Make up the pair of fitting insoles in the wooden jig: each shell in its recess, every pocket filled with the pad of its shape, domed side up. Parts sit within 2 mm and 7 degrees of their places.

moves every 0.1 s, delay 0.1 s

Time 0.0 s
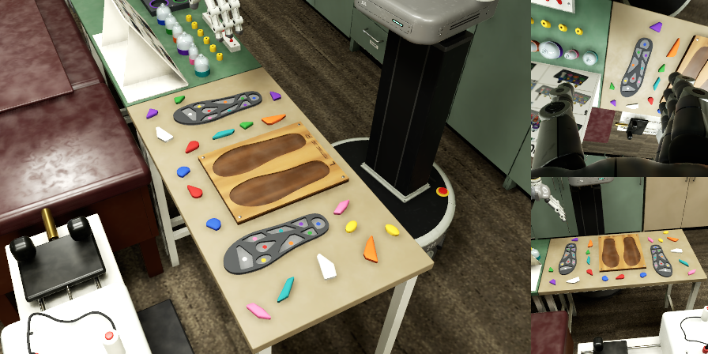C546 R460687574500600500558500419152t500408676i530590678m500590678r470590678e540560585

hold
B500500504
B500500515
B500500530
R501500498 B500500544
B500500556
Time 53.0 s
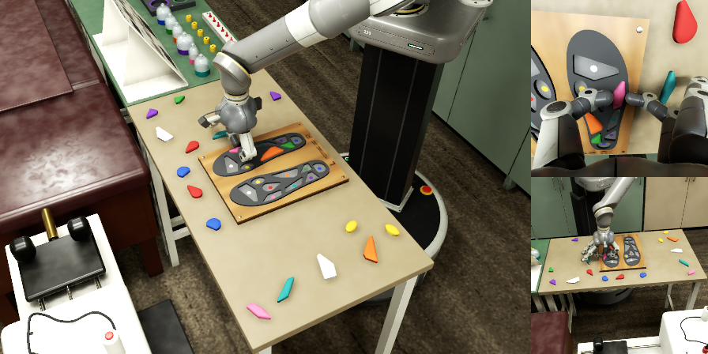C546 R479745505498600505455495589018t500478658i530618663m500520660r470619662e552614473

Ri500505495r500503497
R500498500t500496500m500504500
R500491500t500490501i500504496m500510500
R499484501t500491500
R492480506500503500500e500492503
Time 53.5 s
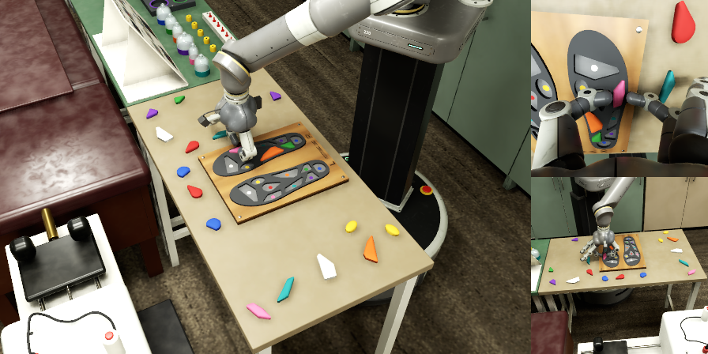C546 R479743505498600505455495589024t500475658i530620661m500523660r470624657e552613473

R482481511500507500500
R472487517500511500500
R464493523500514500500i500505496
R457497527500516500500
R454499530500517500500i500503497
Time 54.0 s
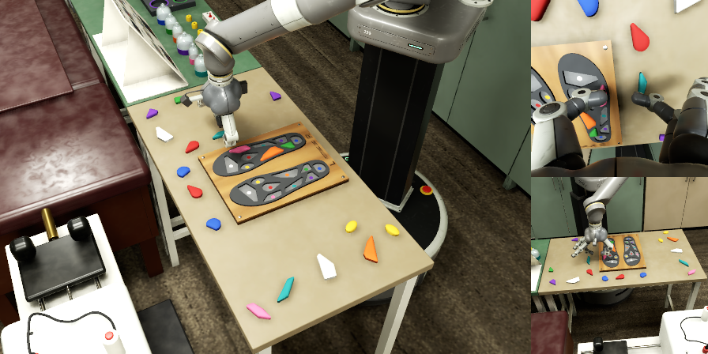C546 R468735513498600505469495595037t500468658i530622659m500529660r470624657e545612477

R452500531500518500500e459523516
R452500531500518501500
R452500531500518501500
R452500531500518501500
R452500531500519501500
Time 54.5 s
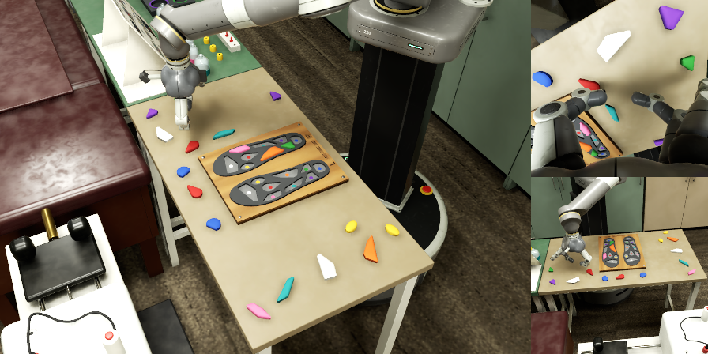C546 R444735527500600506500494600038t500468658i530625657m500529660r470624657e521624487

R454500530500518501500
R459503527500516501500e469526531
R465506523500513501500e475523529
R475510515500509501500e482518523
R483510510500506501500
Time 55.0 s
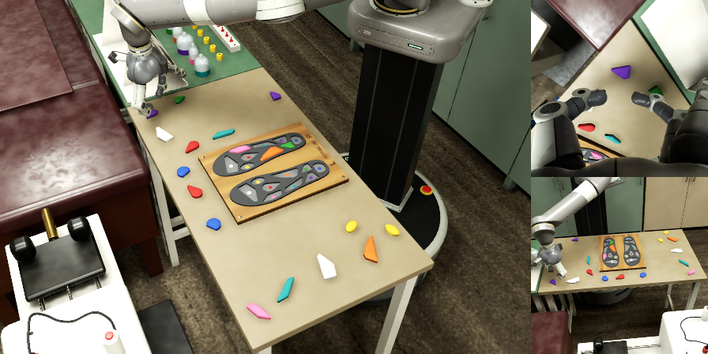C546 R418737545503600506535493594038t500468658i530625657m500529660r470624657e502637505

R492510505500503501500
R497509501
R500506499
hold
hold
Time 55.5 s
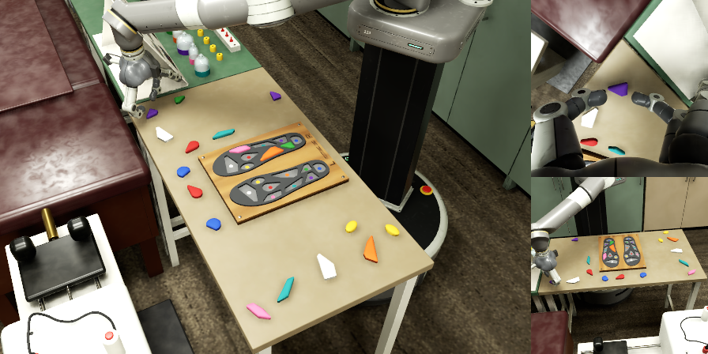C546 R413741547503600506540493591038t500468658i530625657m500529660r470624657e498642510

R500500500
hold
hold
R500506500
R500513500
R500514501
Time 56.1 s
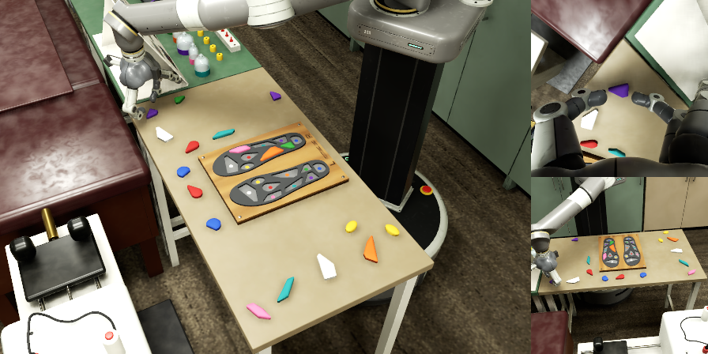C546 R413743547503600506540494591038t500468658i530625657m500529660r470624657e499642510

R501511500
R501507500
R500504500
hold
hold
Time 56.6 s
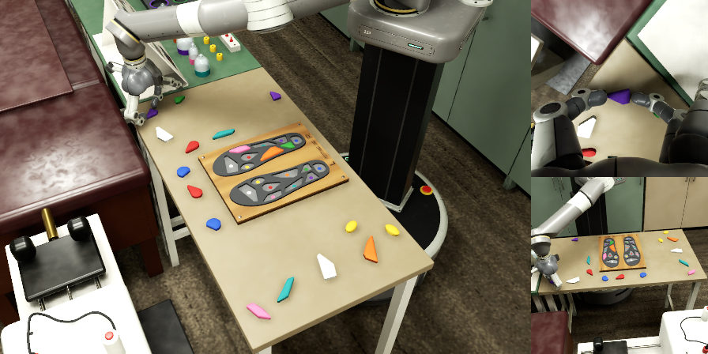C546 R413748547503600506540494591038t500468658i530625657m500529660r470624657e498646511

Rt500505500m500495500
hold
Rt500505500m500495500
Rt500503500m500495500
Rt500499500i500499501m500497499r500499501
Rt500499499i500495505m500497498r500496504
Ri500493506r500495505
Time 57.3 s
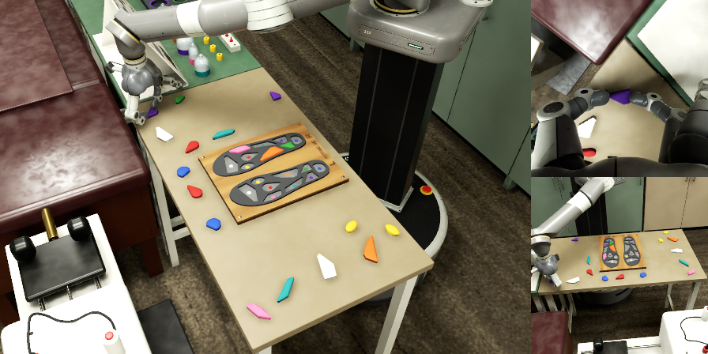C546 R413748547503600506540494591030t500472658i530625657m500526661r470624657e498645511

Rt500502499i500493506m500496498r500493506
Ri500496503m500497499r500495504
Ri500496503r500498501
Rr500498501
R500499500i500496503m500496499r500496503
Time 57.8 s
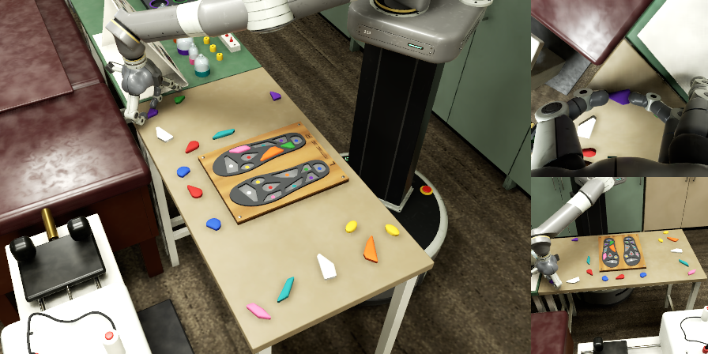C546 R413748548503600506540494591030t500471658i530617663m500525660r470617663e498645511

R500492500t500503499i500495503r500493505
R502484499i500495504r500493505
R510480496500503501500i500495503r500494504
R521480493500506501500i500495503m500495498r500495503
R533482489501510501500i500498501r500496502e523485468
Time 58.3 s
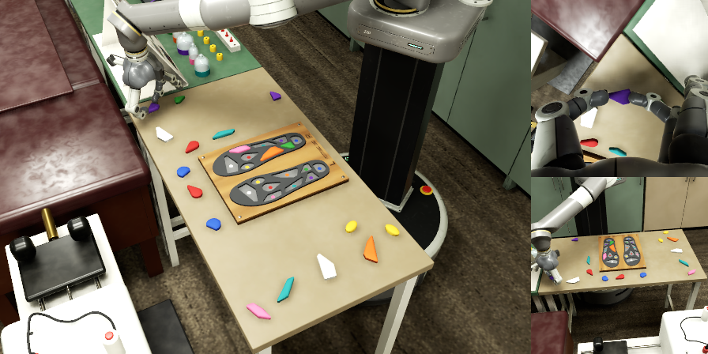C546 R416741546502600505543494590030t500471658i530610669m500525661r470609669e500641508

R543485486501513500500i500497502e532485462
R552490483501515500500e539487459
R557493482502517500500
R559497481502518500500
R559499480502517500500
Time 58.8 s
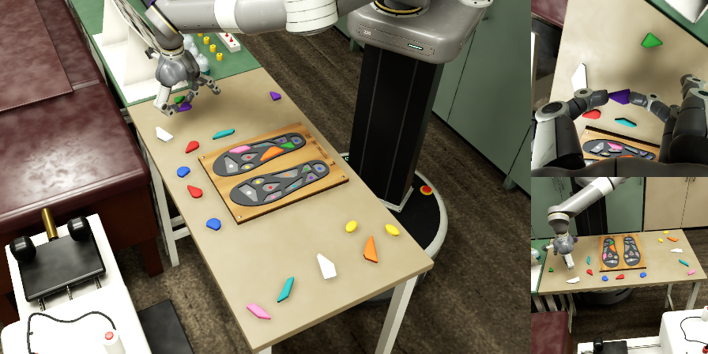C546 R439735539501600507563494577030t500471658i530606671m500525661r470606670e519633487

R559500481502517500500
R559500481502517500500e551502472
R559500482502517500500e555505474
R558501482502517500500
R558501481502518499500
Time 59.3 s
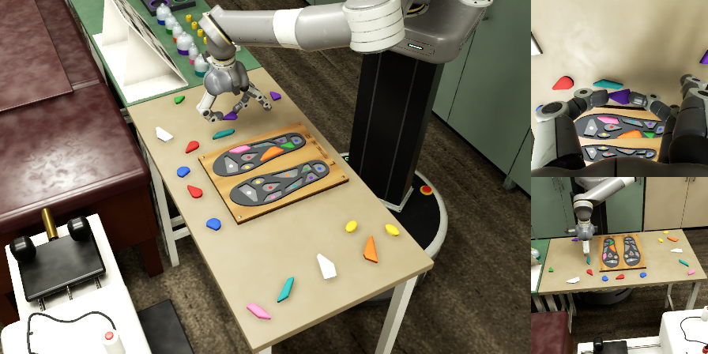C546 R472735529501600509585495552030t500471658i530606671m500525661r470606670e548632470

R558501481502517499500
R551501483501515499500
R543502486501513499500
R531507490501509499500
R520511493501506499500e523514498
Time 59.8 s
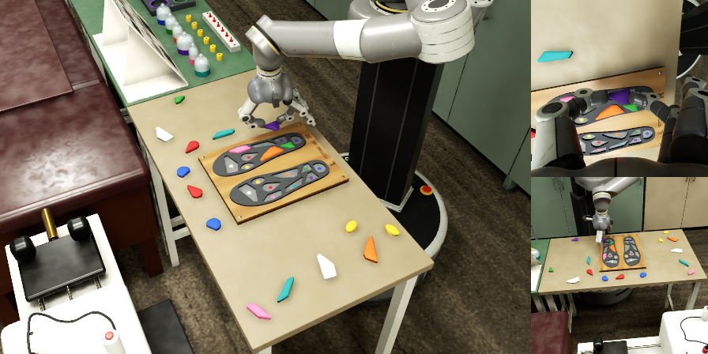C546 R501735520503599511597495524030t500471658i530606671m500525661r470606670e578633464

R510512497e509514499
R503511499500501499500e500506499
R500508500e496505500
R500505500e498505500
R500502500e499502500
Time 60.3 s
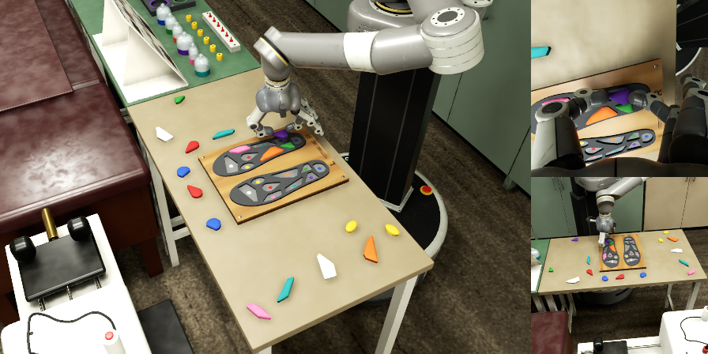C546 R506741518504599512598494519030t500471658i530606671m500525661r470606670e584638464

R500501500e499499500
hold
hold
hold
R499503500500500501500
R499506499499501501500
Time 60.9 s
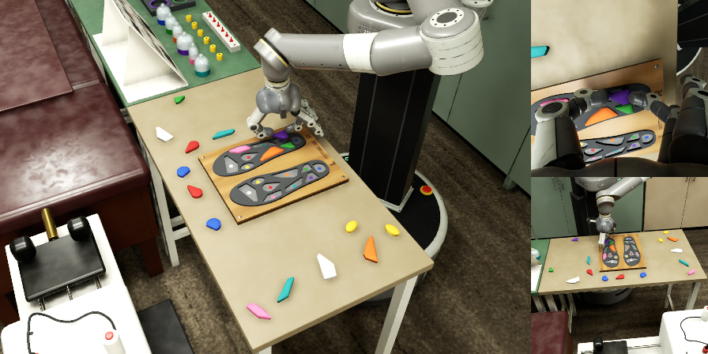C546 R506742518504599512598494519030t500471658i530606671m500525661r470606670e584638464

R500505499
R500503500
R501502499
R501502499499500500500
R500502500494500499500
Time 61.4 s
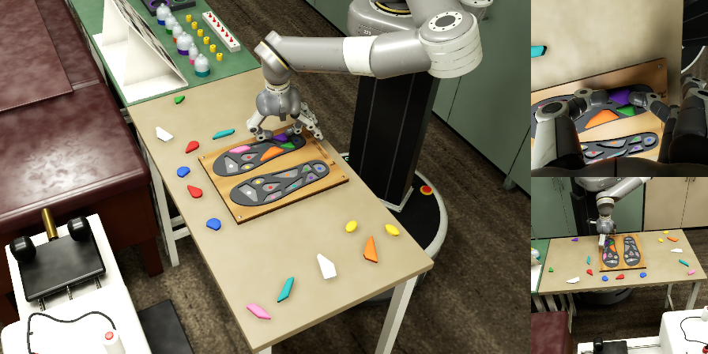C546 R506744518504599511598495518030t500471658i530606671m500525661r470606670e584640464

R499502502490500498500t500502499m500497499
R499501502493500499500t500501500m500499500
Rt500499500m500501500
R501500499t500497500m500502500
Rt500496500m500504500
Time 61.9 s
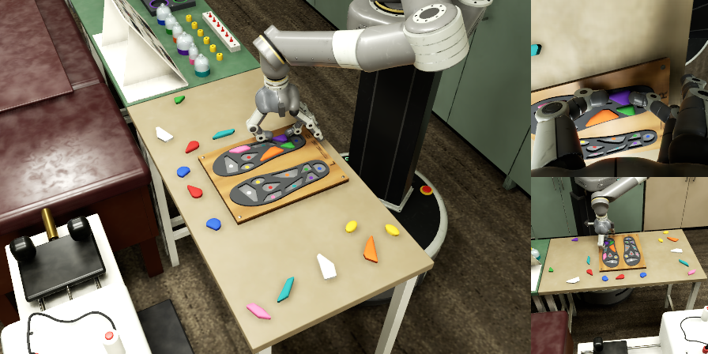C546 R506745518505600501598495519030t500471658i530606671m500525661r470606670e576637464

Rt500497500i500506496m500505500r500506496
Ri500512492r500512492
Ri500515489m500502499r500515490
Ri500512491r500512491
Ri500508493r500508494
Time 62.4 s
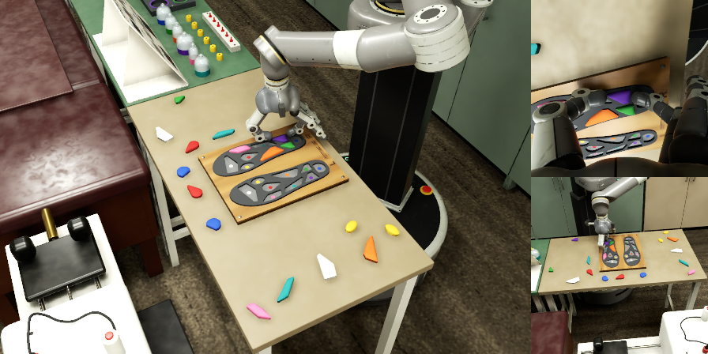C546 R506745518505600501598495519039t500468658i530616664m500530661r470616664e577637464

Ri500505496
Rt500501500r500503498
hold
R500499500t500505500m500496500
R500492500m500495500
R498484500t500501500m500499500
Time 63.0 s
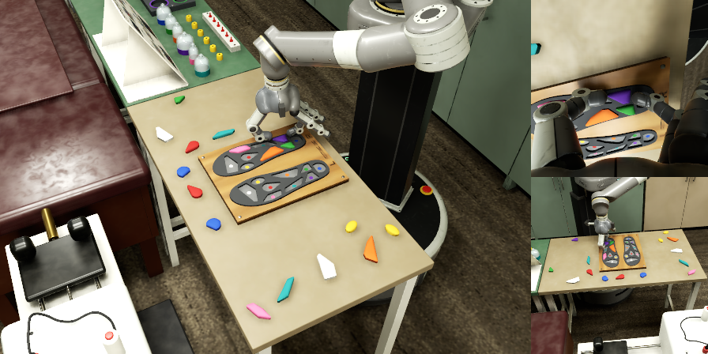C546 R506745518505600501598495519037t500469658i530625657m500530660r470623659e577637464

R490480501500497500500t500503499i500499501m500495498r500500499
R480481502500494500500t500501500i500500499m500499500r500502498
R467487502500492500500t500501499i500499500m500495498r500501499
R457493503500489500500t500505498i500496503m500490497r500499500
R448497504500486499500t500501500i500503497m500498500r500504497e454503508
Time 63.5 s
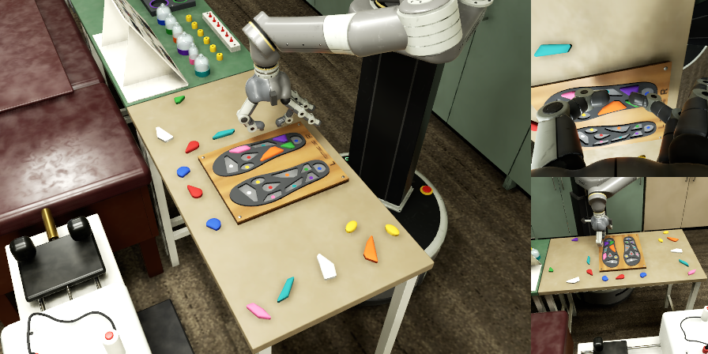C546 R498736518505600501596495526029t500472658i530621660m500525659r470621661e570629465

R444499504500485500500t500500501i500503497m500503502e451505512
R442501505500485500500i500504497e453503514
R443500504500485501500e456503516
R443500504500485501500r500504497e458504518
R442500504500485501500i500505496e459506520
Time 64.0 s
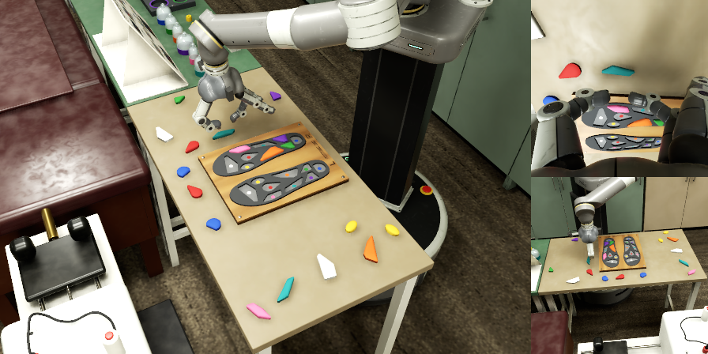C546 R471735520506600503587493550027t500473658i530618663m500524660r470622659e543631472

R442500505500485501500i500505496r500502498e460509522
R444501504500485501500
R451503503499487501500
R458506503499489502500i500502498
R469510501500492502500
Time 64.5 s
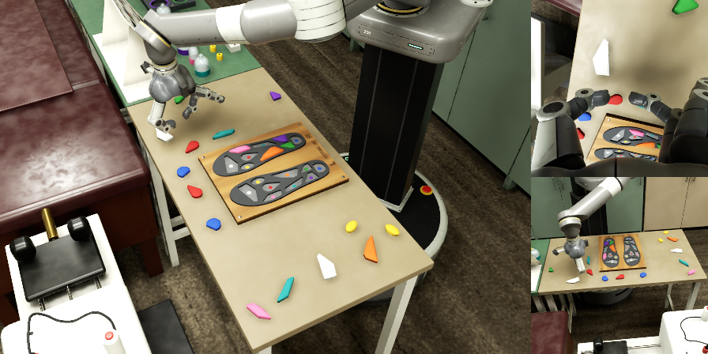C546 R437735522506600505567493574029t500473658i530623659m500525660r470625657e520635485

R481512500500495501500
R491511499
R497509500
R500506499
hold
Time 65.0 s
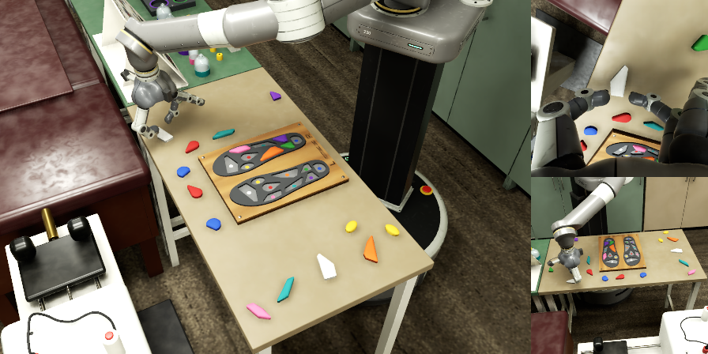C546 R427741523505600505561493579029t500473658i530623659m500525660r470625657e513640492

hold
hold
hold
hold
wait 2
R501507499500499500500
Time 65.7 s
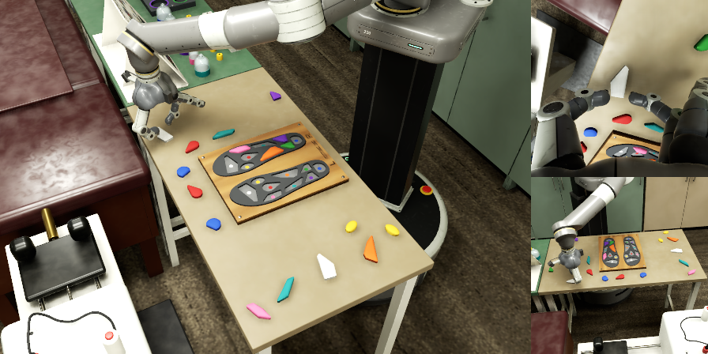C546 R427741523504600505561494579029t500473658i530623659m500525660r470625657e513640491

R501514499
R500515500
R500511501
R501507501
R500504500
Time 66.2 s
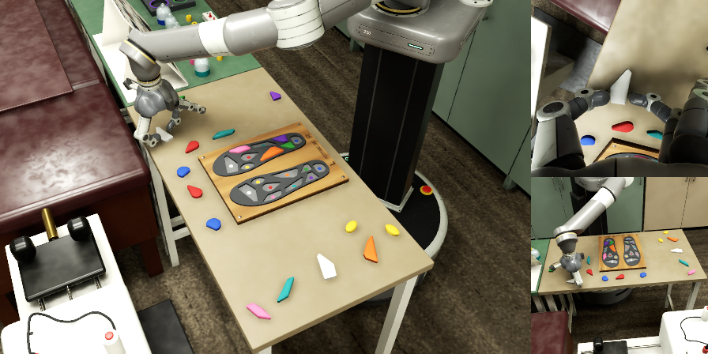C546 R427747523504600505560493580029t500473658i530623659m500525660r470625657e513643492

R500501500
hold
hold
Rt500504500i500502498m500496500
Rt500505500m500495500
Rt500505500
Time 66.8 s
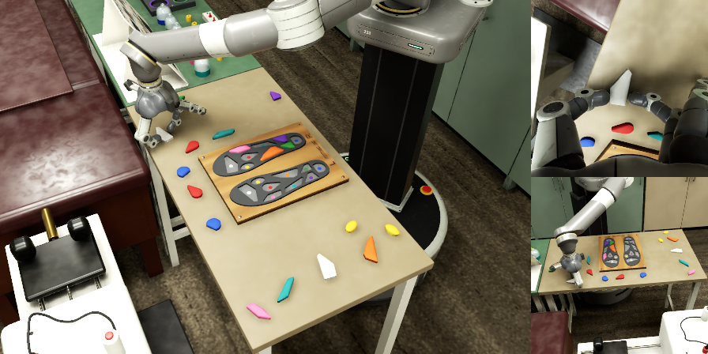C546 R427748523504600505560494580028t500473658i530623659m500524660r470625657e513644492

Rt500504500m500495500
Rt500499499m500498499r500499501
Rt500499499i500500499m500497499r500495504
Ri500498501r500494505
Rt500502499i500498502m500497499r500493506
Rr500493505
